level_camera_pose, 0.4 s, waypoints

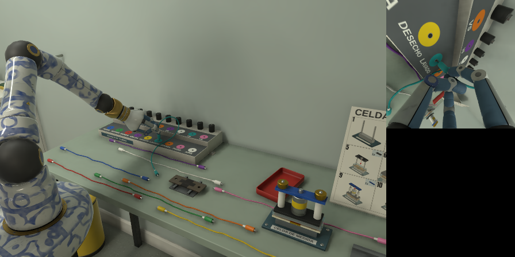R -171 546 1188, 75 62 24, 59 -79 17, 8, tips 0 21 118, 7 -1 141, -8 -1 141. Base. Camera 626, -2 41 91, 100 5 0
R457637547575562524559421517008t500500500i500500500m500500500 B500500500

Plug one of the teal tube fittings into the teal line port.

R457636547575562524559421517009i485497491m515497491
